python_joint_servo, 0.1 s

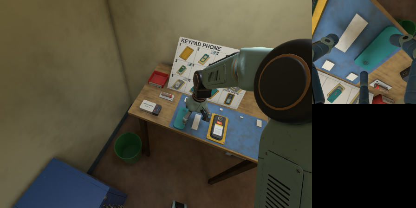R joints -23 33 100 -5 39 -69, 456 197 64, 1 0 -100, -10 99 0, 96, tips 0 -56 147, 48 28 146, -48 28 146. Torso joints 276. Base. Camera 41 235 693, 54 20 -82, 35 -94 0
arm.servo_j([-0.395, 0.579, 1.752, -0.088, 0.681, -1.212])
arm.gripper.move(0.096)
arm.move_thumb(0.000, -0.056, 0.147)
arm.move_index(0.048, 0.028, 0.146)
arm.move_middle(-0.048, 0.028, 0.146)
torso.move(0.276)
base.move(0.000, 0.000, 0.000)

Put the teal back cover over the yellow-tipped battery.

arm.servo_j([-0.437, 0.605, 1.703, -0.080, 0.706, -1.107])
arm.move_thumb(0.000, -0.055, 0.146)
arm.move_middle(-0.049, 0.028, 0.146)
